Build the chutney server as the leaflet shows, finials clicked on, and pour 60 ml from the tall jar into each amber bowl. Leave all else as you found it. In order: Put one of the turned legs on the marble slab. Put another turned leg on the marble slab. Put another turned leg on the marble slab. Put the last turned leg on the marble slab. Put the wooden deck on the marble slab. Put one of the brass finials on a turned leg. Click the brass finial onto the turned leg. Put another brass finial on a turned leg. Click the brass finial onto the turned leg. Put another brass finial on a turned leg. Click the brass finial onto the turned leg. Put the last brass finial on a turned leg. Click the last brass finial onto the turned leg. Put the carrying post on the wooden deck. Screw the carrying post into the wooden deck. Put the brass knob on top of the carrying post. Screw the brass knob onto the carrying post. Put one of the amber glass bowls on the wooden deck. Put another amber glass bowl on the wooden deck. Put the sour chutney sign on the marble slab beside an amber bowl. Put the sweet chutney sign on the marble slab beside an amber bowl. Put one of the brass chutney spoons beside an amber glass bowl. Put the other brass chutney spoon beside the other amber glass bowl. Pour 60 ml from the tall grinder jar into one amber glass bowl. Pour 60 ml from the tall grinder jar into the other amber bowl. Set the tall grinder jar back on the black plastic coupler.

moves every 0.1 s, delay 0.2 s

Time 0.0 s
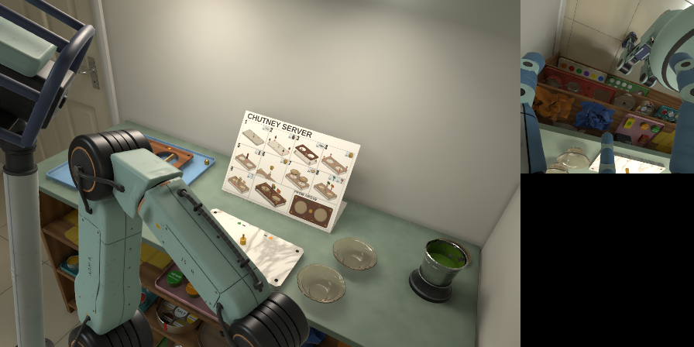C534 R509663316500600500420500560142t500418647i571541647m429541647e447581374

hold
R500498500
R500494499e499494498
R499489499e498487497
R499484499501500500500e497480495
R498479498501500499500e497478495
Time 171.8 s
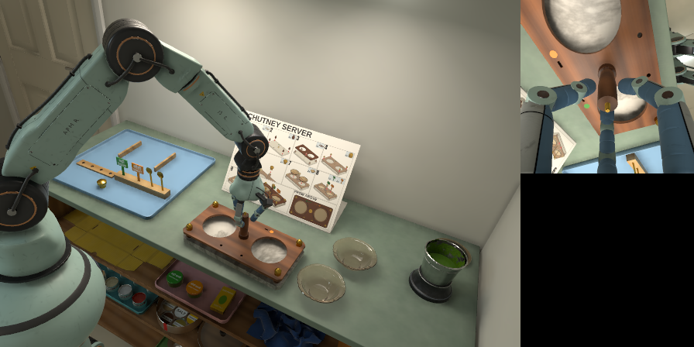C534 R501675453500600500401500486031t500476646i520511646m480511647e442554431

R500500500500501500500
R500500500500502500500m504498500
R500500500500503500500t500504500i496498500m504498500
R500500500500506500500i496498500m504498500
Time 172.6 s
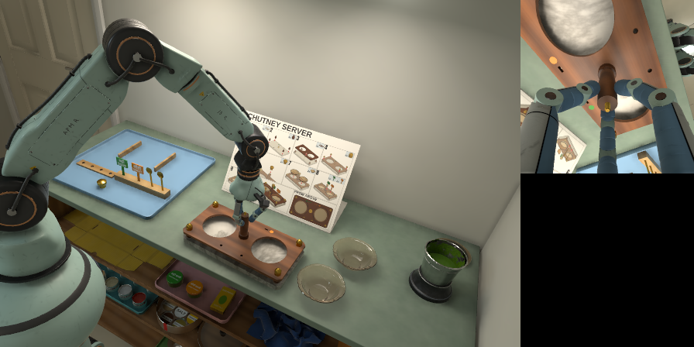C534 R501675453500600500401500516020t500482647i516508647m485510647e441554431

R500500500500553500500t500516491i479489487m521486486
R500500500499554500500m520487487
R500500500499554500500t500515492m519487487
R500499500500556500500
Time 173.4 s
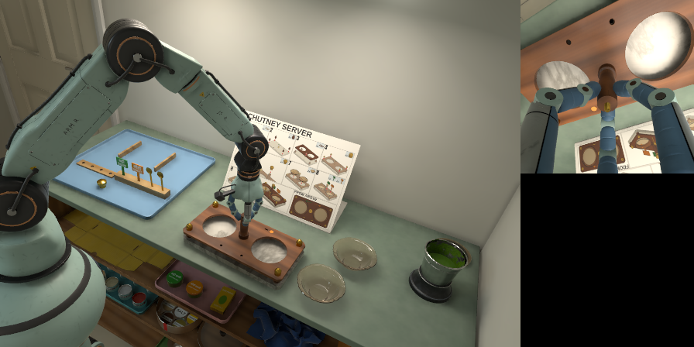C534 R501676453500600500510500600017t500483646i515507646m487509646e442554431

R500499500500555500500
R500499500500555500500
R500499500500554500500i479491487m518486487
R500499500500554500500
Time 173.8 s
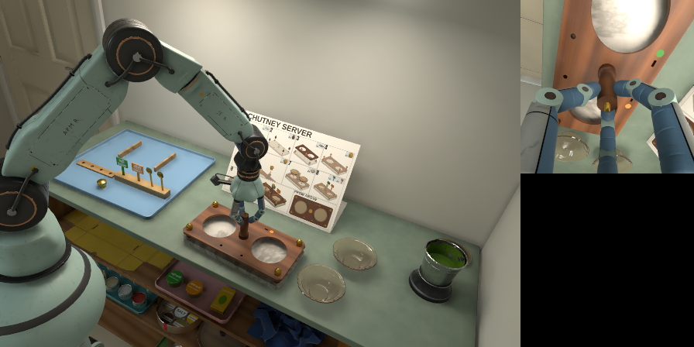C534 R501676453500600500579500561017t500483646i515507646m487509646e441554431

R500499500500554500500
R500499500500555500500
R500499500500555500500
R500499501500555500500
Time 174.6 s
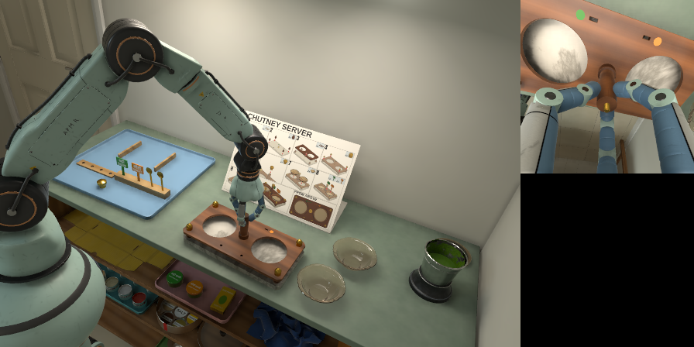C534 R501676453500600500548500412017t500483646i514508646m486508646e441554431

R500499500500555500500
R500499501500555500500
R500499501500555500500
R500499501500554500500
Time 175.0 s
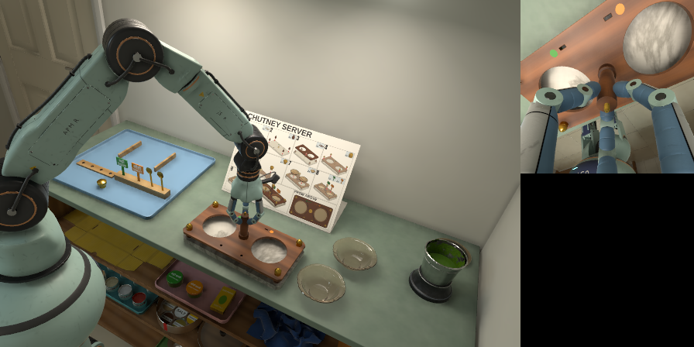C534 R501676453500600500470500405017t500483646i514508646m486508646e441554431

R500499500500549500500
R500499500499541500500
R501499501499524500500
R501499501500509500500
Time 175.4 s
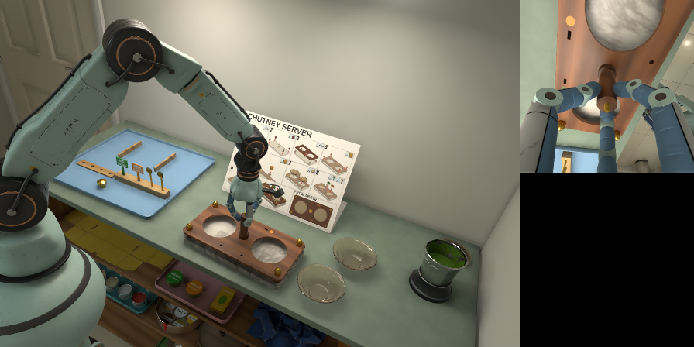C534 R501676453500600500420500440017t500483646i514508646m486508646e442554431

hold
hold
R500499500500498500500t500508496i490495495m510492494
R500499500500494500500t500499500i499500500m501500500
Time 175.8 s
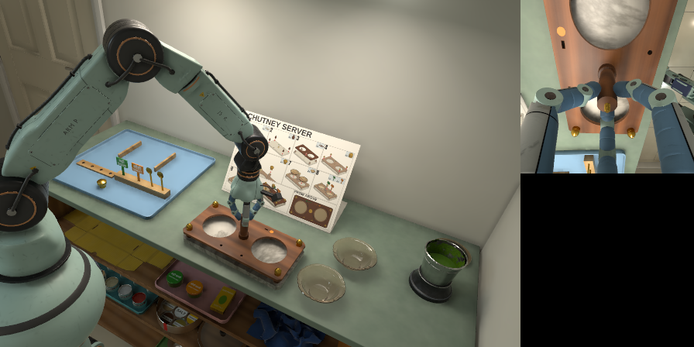C534 R501676453500600500415500447017t500483645i514508646m486508646e442554431

R500499500500483500500t500498500i502501500m498501500
R500499500500471500500t500496500i503502500m497502500
R500500500500457500500
R500501500500446500500t500498500
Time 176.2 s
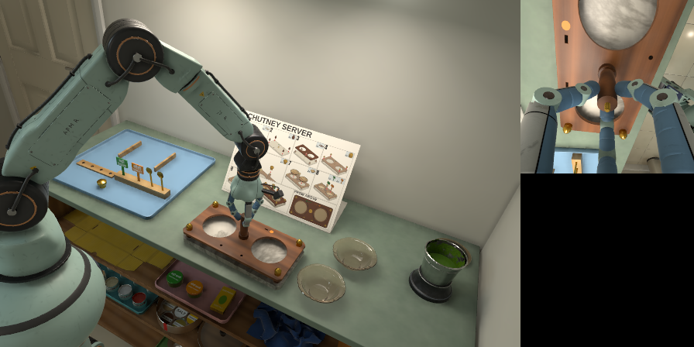C534 R501675453500600500437500422023t500480646i517510646m483510646e441554431

R500501500501443500500i502501500m498502500
R500500500501442500500t500499500i502501500m498501500
R500499500500440500500m498501500
R500500500500441500500t500498501i502500501
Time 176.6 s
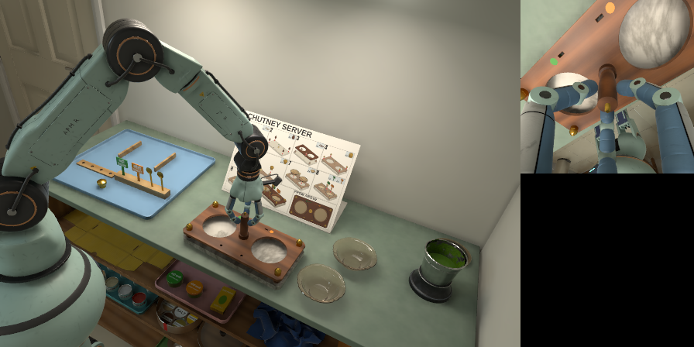C534 R501676453500600500507500400027t500479646i518511646m481511646e441554431

R500500500500441500500
R500500500500441500500
R500500500501442500500
R500500500501442500500
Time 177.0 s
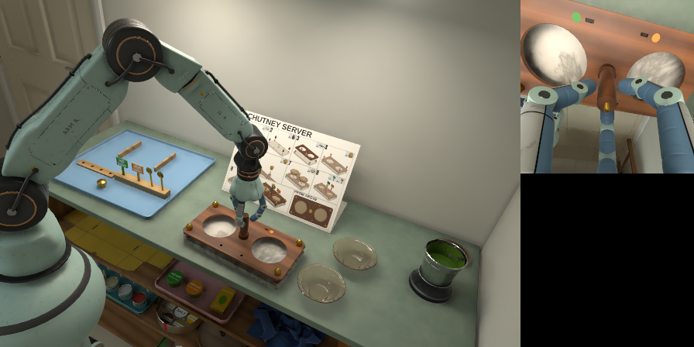C534 R501675453500600500587500451030t500477647i520511647m480512646e441554431

R500500500500441500500
R500500500500441500500
R500500500500441500500
R500500500500441500500
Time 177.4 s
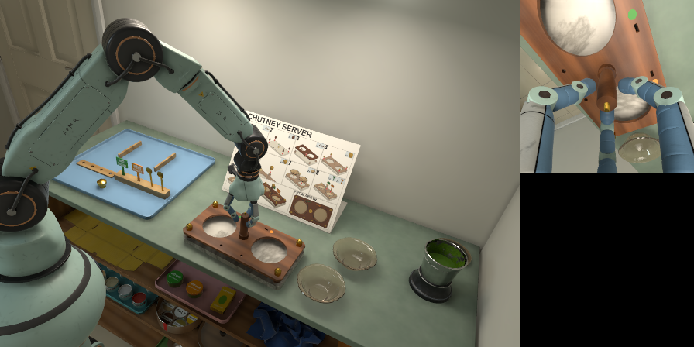C534 R501676453500600500597500525030t500477647i520511647m480512646e441554431

R500500500500440500500
R500500500500440500500
R500500500500442500500
R500500500500441500500
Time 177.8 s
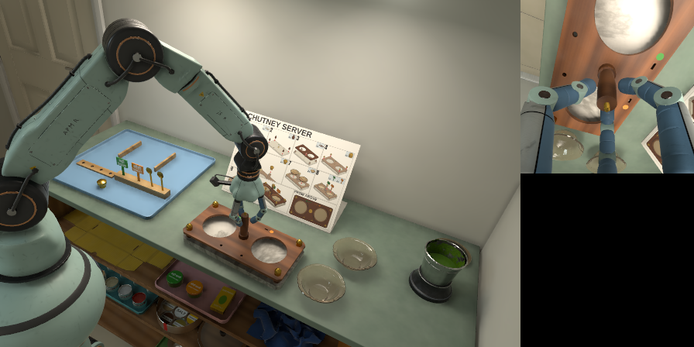C534 R501676453500600500531500595030t500477647i520511647m480512646e442554431

R500500500500442500500
R500500500500441500500
R500500500500441500500
R500500500500441500500
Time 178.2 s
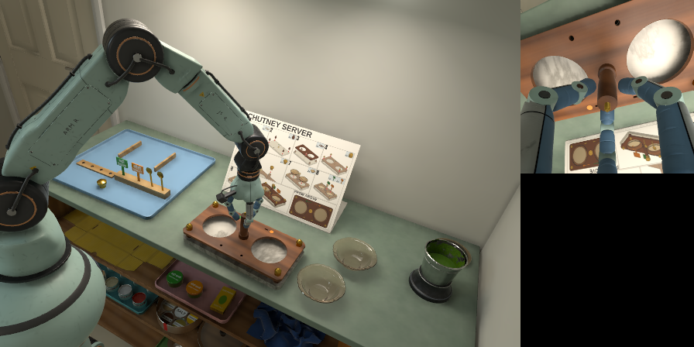C534 R501676453500600500448500585030t500477647i520511647m480512646e442554431

R500500500500440500500
R500500500500442500500
R500500500500449500500
R500500500501459500500
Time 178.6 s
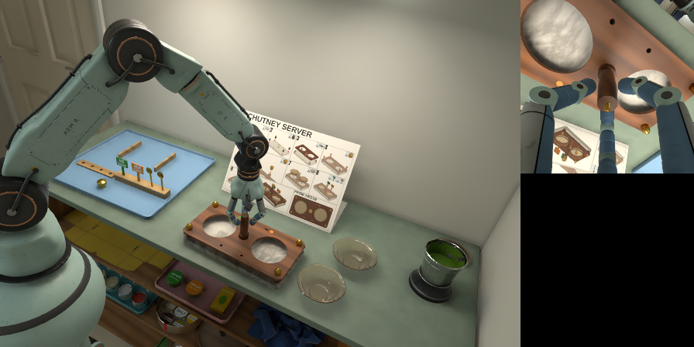C534 R501676453500600499401500515030t500477647i520511647m480512646e442554431

R500500500501476500500
R500500500500492500500
hold
hold
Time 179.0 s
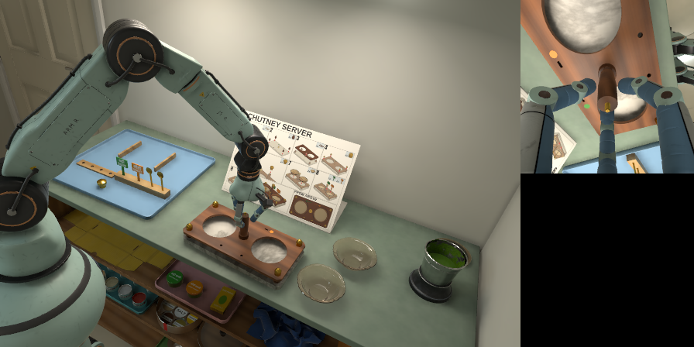C534 R501676453500600500401500485030t500477647i520511647m480512646e442554431

hold
hold
hold
R500501500
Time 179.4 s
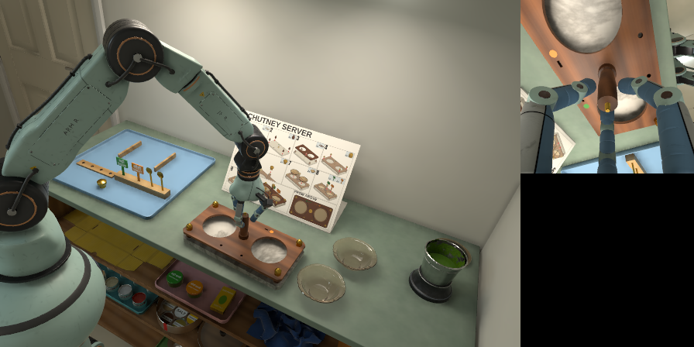C534 R501676453500600500401500486030t500477647i520511647m480512646e442554431

hold
hold
hold
R500500500500501500500t500505500i495498500m504498500
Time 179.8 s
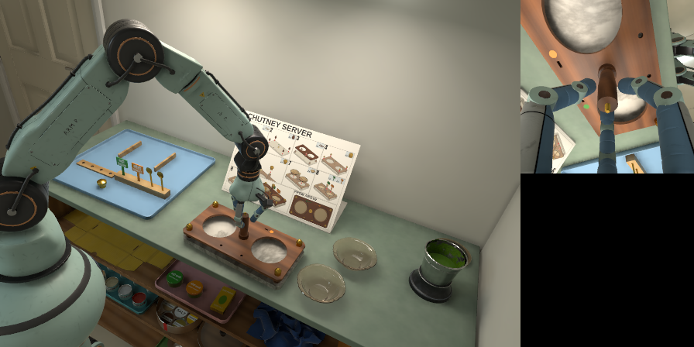C534 R501676453500600500401500486030t500477647i520511647m480512646e442554431

R500500500500502500500
R501500500500503500500t500505500i495497500m504498500
R500500500500505500500t500505500i495497500m504498500
R500500500500513500500t500505500i499499499m504497500
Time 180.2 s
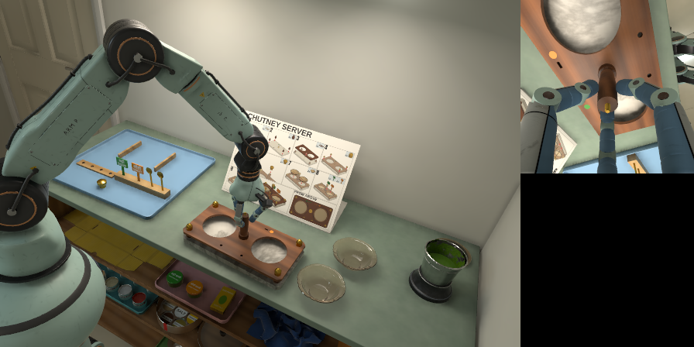C534 R501676453500600500401500489022t500481647i516510647m484510647e442554431

R500500500500524500500t500503499i495497498m503498499
R500500500500538500500t500509495i487493493m511493494
R500500500500549500500t500515492i479489488m518489489
R500500500500553500500t500513493i481491489m515490490
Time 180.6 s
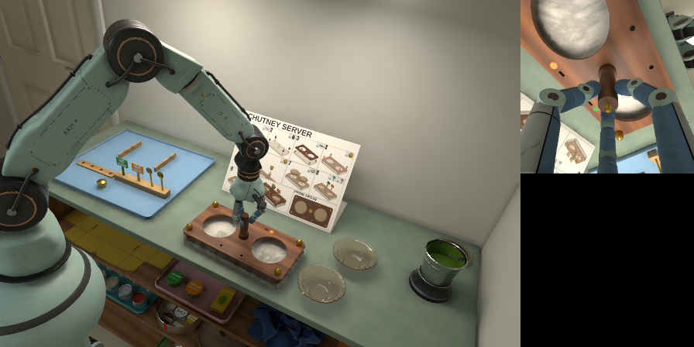C534 R501676453500600500405500533019t500483647i516508647m485509647e442554431

R500500500499555500500t500514493i480491489m516489490
R500499500499554500500t500515492i478490487m518488488
R500499500500555500500t500516491i477489486m519488487
R500499500500555500500
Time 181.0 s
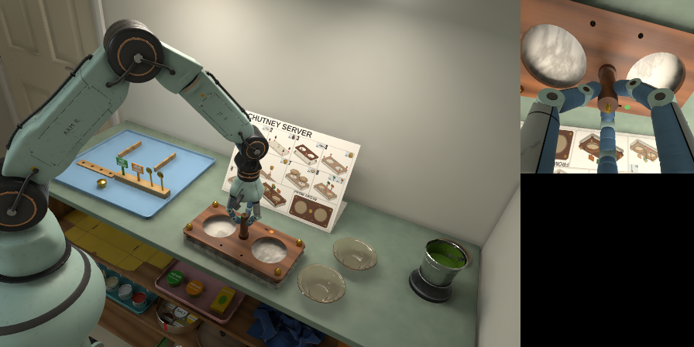C534 R501676453500600500459500591017t500484646i515508647m486509646e442554431

R500499500500554500500i477490486
R500499501500554500500
R500499501500554500500
R500499501500555500500
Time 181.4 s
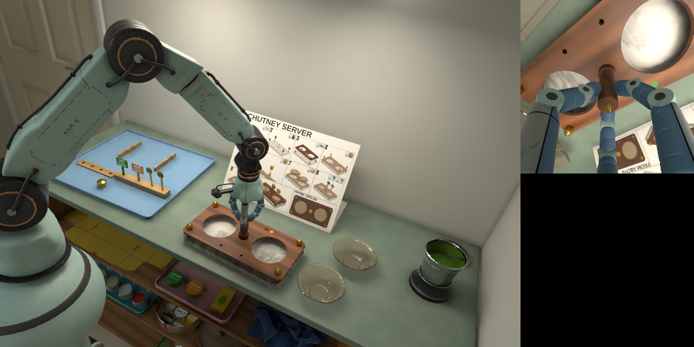C534 R501676453500600500538500593017t500484646i515508646m486509646e442554431

R500499500500555500500
R500499500500555500500
R500499501500555500500
R501499501500555500500
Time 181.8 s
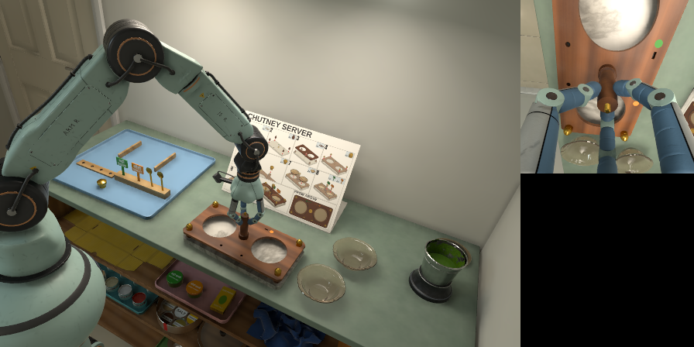C534 R501676453500600500589500545017t500484646i515508646m486509646e442554431

R501499500500556500500
R501499500500555500500
R500499500500554500500
R500499500499554500500
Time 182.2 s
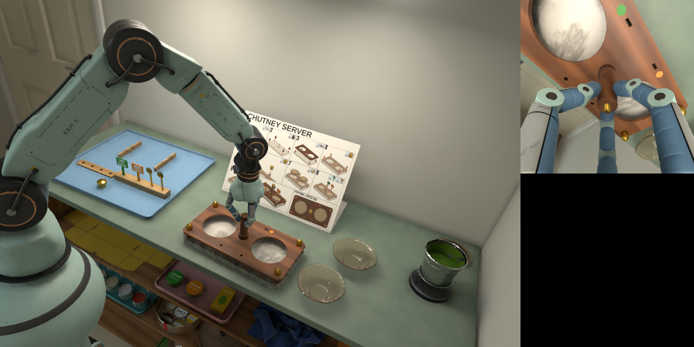C534 R501676453500600500594500465017t500483646i515508646m485508646e442554431

R501499500499555500500
R501499500500555500500
R500499500500555500500
R500499500500554500500
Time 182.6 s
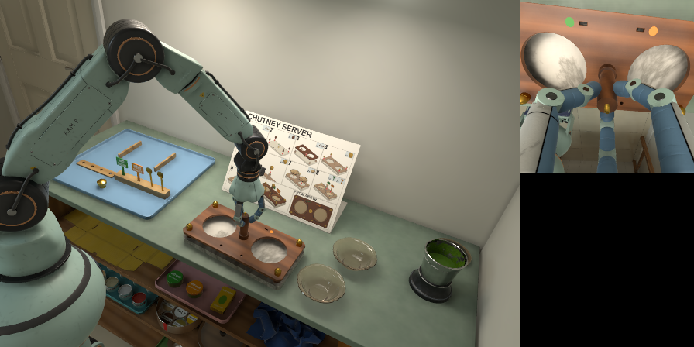C534 R501676453500600500529500404017t500484646i515508646m485508646e442554431

R500499500500555500500
R500499500500554500500t500516492i478491487
R500499500499554500500
R500499500499549500500
